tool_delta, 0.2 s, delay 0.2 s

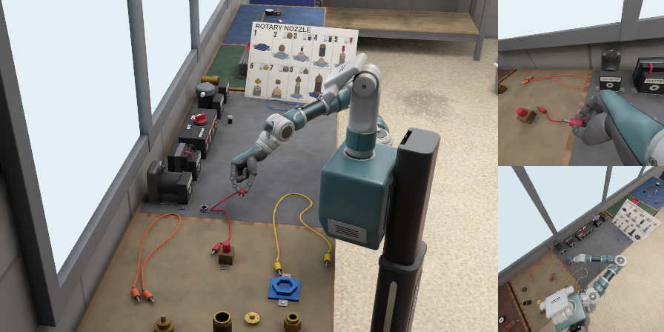R -16 1030 1571, -4 72 -69, -98 11 17, 2, tips 16 35 124, 17 60 125, 7 45 63, -10 42 57, -22 42 51. Base. Camera 1128, 0 52 86, 100 0 0

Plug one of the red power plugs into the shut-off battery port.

R405492426465508550498t503527488i503474487m500500500r499501499l500500500 B500500500
